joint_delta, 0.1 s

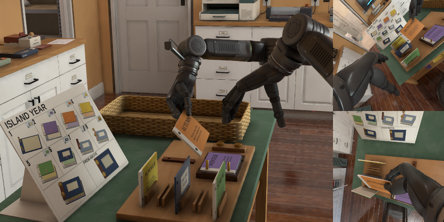R joints 87 36 -76 72 106 -74 69, 562 -98 209, -41 75 -52, 72 -9 -69, 1, tips 15 39 124, 23 55 125, 7 55 124, -10 42 57, -21 41 51. L joints 111 70 -77 133 -92 82 -132, 370 218 302, 0 0 -100, -95 31 0, 96, tips 15 12 123, 21 -106 124, 4 -106 125, -13 -107 122, -28 -104 102. Torso joints 278. Base. Camera 390 1337 667, 15 -94 -29, -99 -15 -3

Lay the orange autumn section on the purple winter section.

R486500498415576367496499t502519492i498491497m499491496r500500500l501499501 B500500500
